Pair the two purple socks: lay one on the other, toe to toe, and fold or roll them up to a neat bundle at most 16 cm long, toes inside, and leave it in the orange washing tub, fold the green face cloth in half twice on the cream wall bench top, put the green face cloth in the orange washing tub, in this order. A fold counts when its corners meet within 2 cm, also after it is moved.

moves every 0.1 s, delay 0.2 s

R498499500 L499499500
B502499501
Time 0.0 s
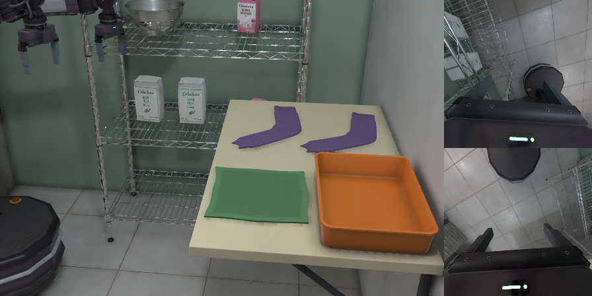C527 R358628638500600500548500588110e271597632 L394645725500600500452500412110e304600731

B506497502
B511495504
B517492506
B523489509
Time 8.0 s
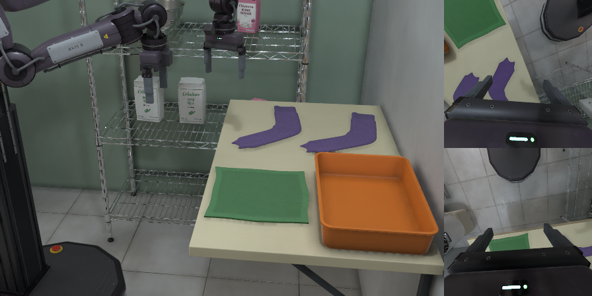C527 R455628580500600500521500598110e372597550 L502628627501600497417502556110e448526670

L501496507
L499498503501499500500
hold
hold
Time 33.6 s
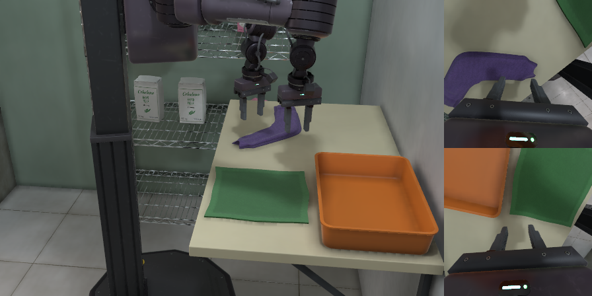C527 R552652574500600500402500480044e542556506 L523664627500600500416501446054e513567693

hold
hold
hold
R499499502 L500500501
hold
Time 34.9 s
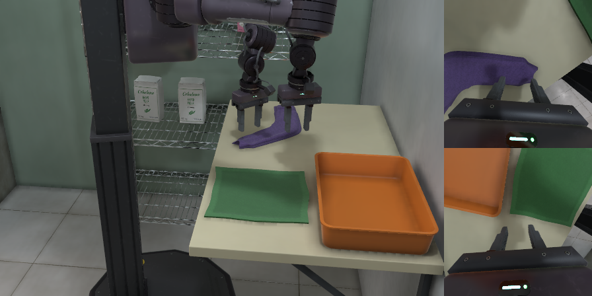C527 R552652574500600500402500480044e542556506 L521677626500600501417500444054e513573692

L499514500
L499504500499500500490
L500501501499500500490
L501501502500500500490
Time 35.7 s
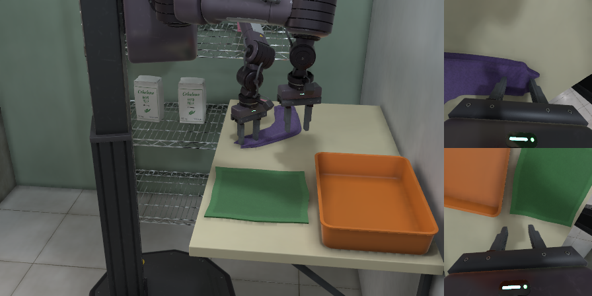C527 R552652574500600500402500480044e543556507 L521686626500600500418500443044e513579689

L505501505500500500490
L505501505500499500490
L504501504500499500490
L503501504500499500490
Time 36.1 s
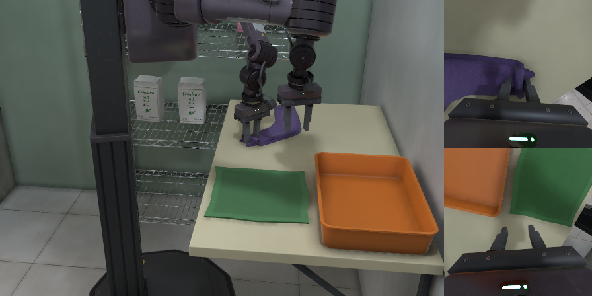C527 R552652574500600500402500480044e543556507 L524686627500600500417501444024e512578690

L501501502500500500491
L500501501500500500493
L499501501500500500495
hold
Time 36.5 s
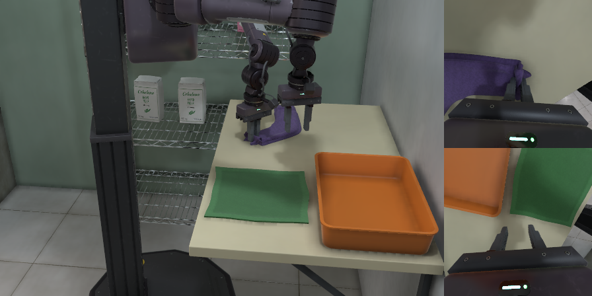C527 R552652574500600500402500480044e543555507 L525686628500600500418501443008e512578691

hold
L503492505500499501500
L508482510500498501500
L513473514500496500500
L516468518500493500500e495477516
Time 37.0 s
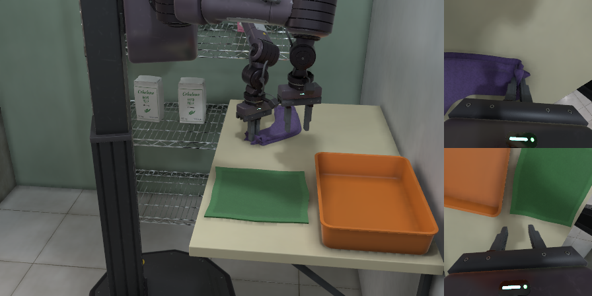C527 R552652574500600500402500480044e543556507 L526685629500600500418500443007e512577691

L518469522500490500500e493478516
L520475524500488500500e492482514
L521484524500486500500
L523492525500485500500
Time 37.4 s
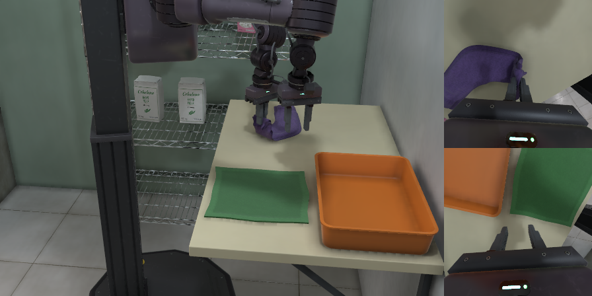C527 R552652574500600500402500480044e543556506 L533673637500600500424500435007e509569698

L523501526500485500500
R499500500 L524509526500485500500
L523518525500487500500
L520523523500489500500
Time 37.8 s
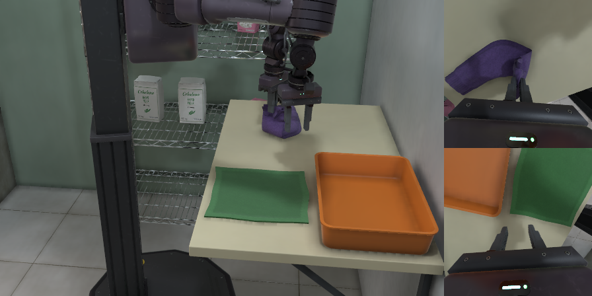C527 R552652574500600500402500480044e542556506 L543669648500600500440500420007e506566702

L516522518500493499500
L511518513501496499519
L505509506
L501500501500499500500
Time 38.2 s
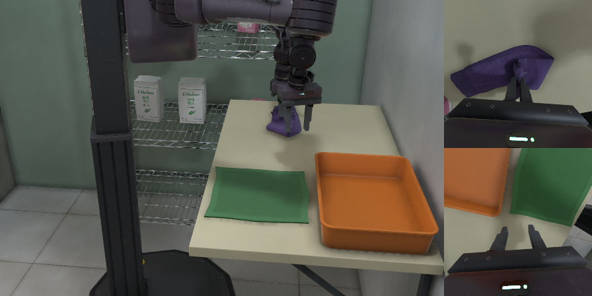C527 R552652574500600500402500480044e543556507 L552678658500600500454499411007e505570702

hold
hold
hold
hold
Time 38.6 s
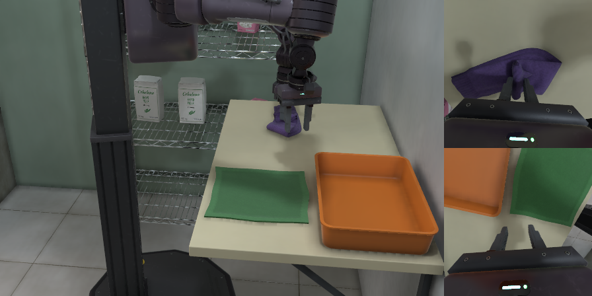C527 R552652574500600500402500480044e543556506 L554680660499600500456500410026e506571701

hold
hold
hold
L498499499
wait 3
L499489500
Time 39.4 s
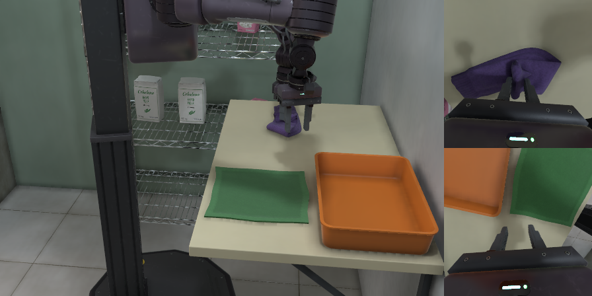C527 R552652574500600500402500480044e543556507 L553680660500600500456500410026e506571701

L499478500500500500503
L500469505500497500500e497483507
L500466511500493500514
L502475523500486500500
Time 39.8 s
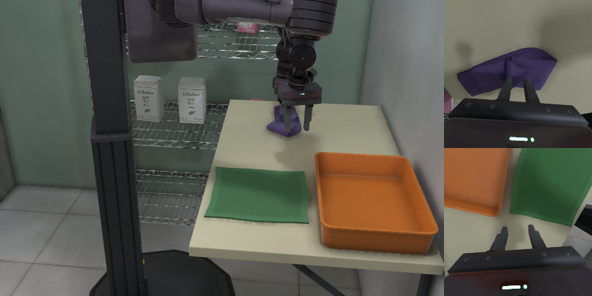C527 R552652574500600500402500480044e543556507 L553674660500600500456500410026e505569702

L503489533500480500524
L503497537500478500500
L503499535500480500506
L503499528500484500500
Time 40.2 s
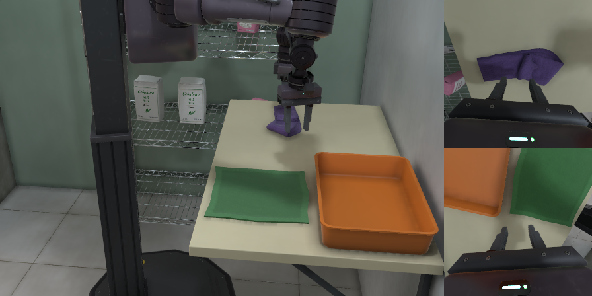C527 R552652574500600500402500480044e542556506 L555665672500600500479500402050e500564708

L501499519500488500500
L500498509501494500500
hold
hold
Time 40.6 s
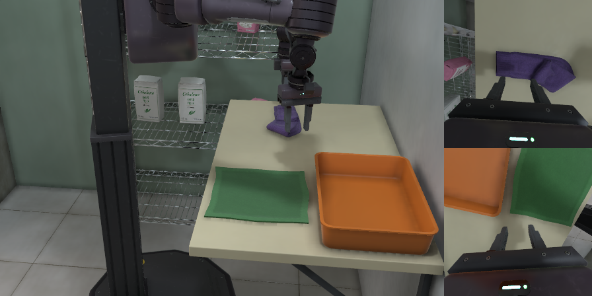C527 R552652575500600500402500480044e542556506 L556665683500600500501500400054e495564711

hold
L501511505500502500500e505502496
L503523510500503500500e506508494
L503534514500504500500e509514491
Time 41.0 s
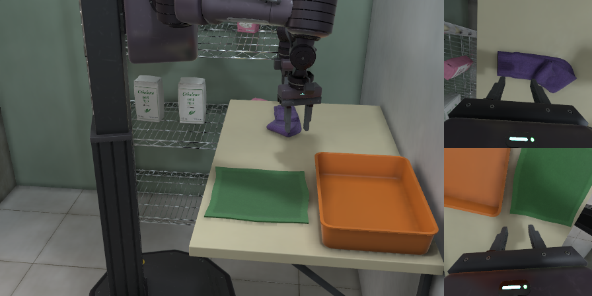C527 R552652574500600500402500480044e542556506 L556665683500600500501500400054e495564711

L503539514500505500500e510517489
L501536509e511517488
L500527502500501499500
L499514499
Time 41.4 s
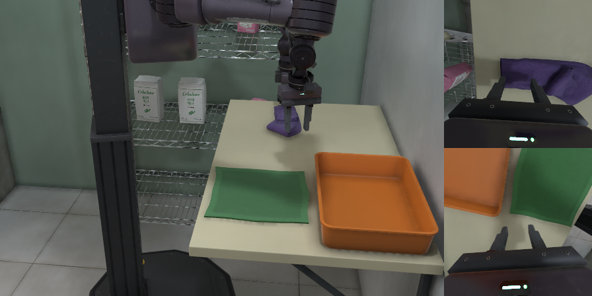C527 R552652575500600500402500480044e543556507 L558681689499600500495500400054e499569708

L498504499500501499490
L498502499500501500490
L498502497500500500490
L499502495
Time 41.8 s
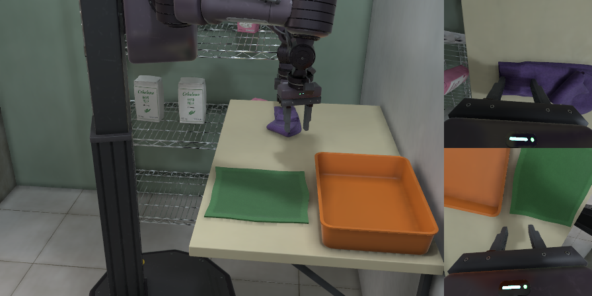C527 R551652574500600500402500480044e543556506 L558686689500600500494500400054e500572706

L498501492
L497502491499500501490
L497502491499499501490
L497502491500499500490
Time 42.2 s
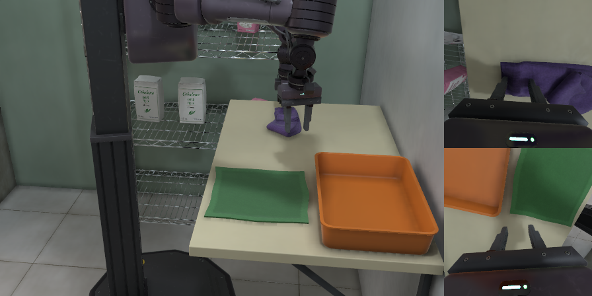C527 R552652574500600500402500480044e543556507 L558686688500600501494501400044e500572705

L497502490500500500490
L497502491
L497502494499500500490
L498502496499500500490
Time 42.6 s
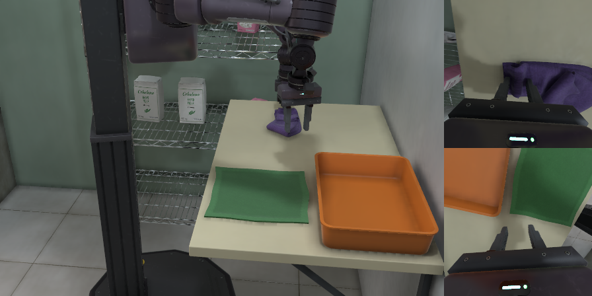C527 R551652574500600500402500480044e543556507 L558686685500600501495501400034e501573705

L498502498499500501490
L497502498500500501490
L497502499500499500491
L497502499500500500492
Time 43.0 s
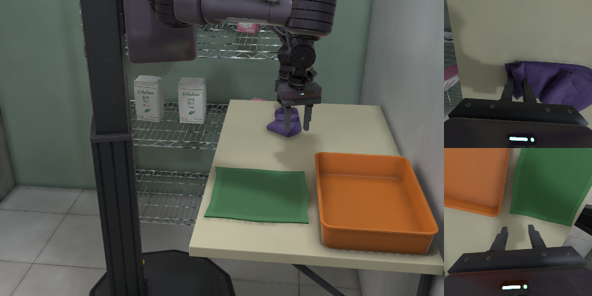C527 R551652574500600500402500480044e543556507 L558686683500600500494500400016e501573704

L498502500500500500495
L498502500500500500495
hold
hold
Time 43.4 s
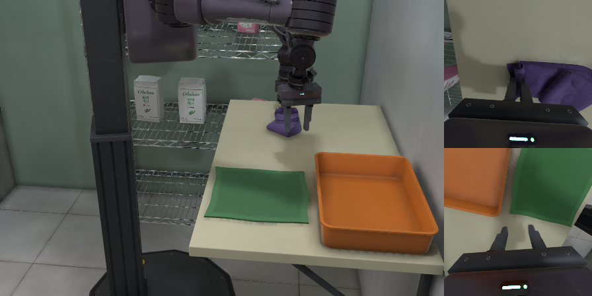C527 R551652574500600500402500480044e543556506 L558686683500600500495500400007e501573705

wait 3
L497492495
L496481490500502500500
L496472484500504500500
L495467480500506500500
L494471477500510501500e505486499
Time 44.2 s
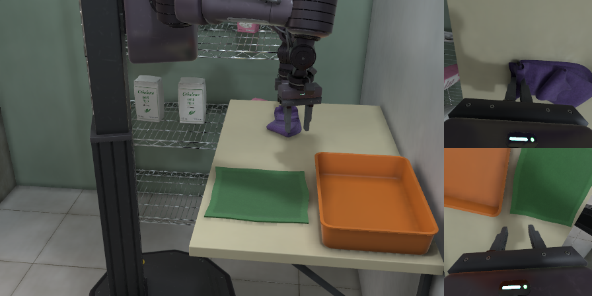C527 R552652574500600500402500480044e543556507 L557683681500600500493500400007e500572706

L495478474500513501500e509488495
L495486473500513500500
L495495473500513500500
L494504472500514500500
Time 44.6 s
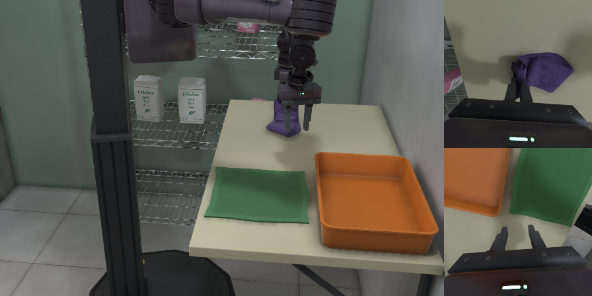C527 R551652574500600500402500480044e542556506 L556671672500600500479500402007e501566706

L494510471500513500500
L495513475500510500500
L496513481500506500510
L497508489499503500505
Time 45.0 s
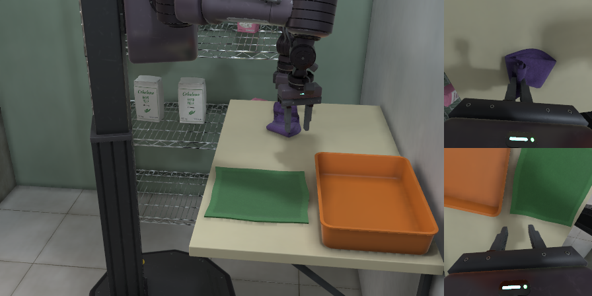C527 R552652574500600500402500480044e543556506 L554672659500600500460500408007e505567703

L498503496
hold
hold
hold
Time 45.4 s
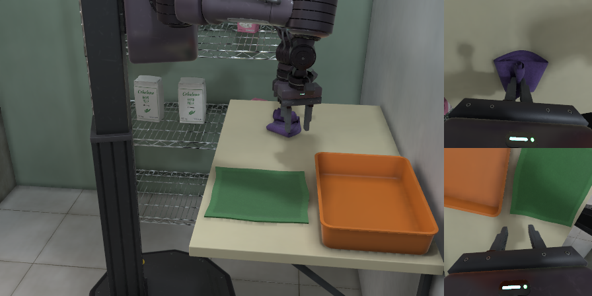C527 R552652574500600500402500480044e543556506 L553675654500600500455500411007e507569700

L499499500
hold
L499499500500500500497
hold
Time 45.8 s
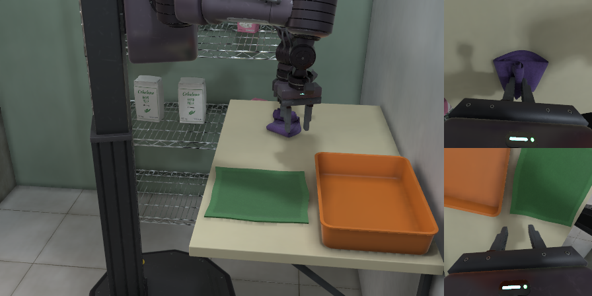C527 R552652574500600500402500480044e543556506 L553675654500600500455500411012e507569700

L499499500500500500534
L499499499
L499498498500500500540
L498498498500500500540
L498499498500500499540
